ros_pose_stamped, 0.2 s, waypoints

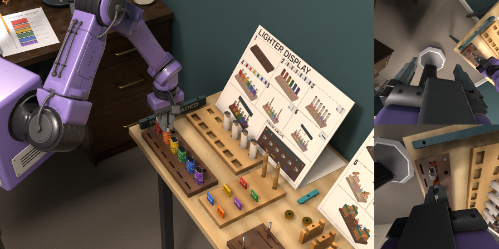R 459 -261 85, -1 0 -100, 90 -44 0, 12. L 491 17 324, 0 0 -100, 4 -100 0, 94. Base. Camera -503 -968 1225, 60 40 -69, 55 -84 0
right_pose: {position: {x: 0.4592, y: -0.2605, z: 0.0851}, orientation: {x: -0.847, y: -0.531, z: 0.002, w: 0.001}}
right_gripper: {position: 0.0117}
left_pose: {position: {x: 0.4914, y: 0.0169, z: 0.3238}, orientation: {x: 1.000, y: 0.022, z: 0.001, w: 0.000}}
left_gripper: {position: 0.0940}
base: {forward: 0.0000, left: 0.0000, turn_left: 0.000}

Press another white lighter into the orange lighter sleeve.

right_pose: {position: {x: 0.4586, y: -0.2604, z: 0.0673}, orientation: {x: -0.848, y: -0.530, z: 0.000, w: -0.001}}
right_gripper: {position: 0.0000}
left_pose: {position: {x: 0.4912, y: 0.0170, z: 0.3239}, orientation: {x: 1.000, y: 0.022, z: 0.001, w: 0.000}}
base: {forward: -0.0001, left: 0.0000, turn_left: 0.000}
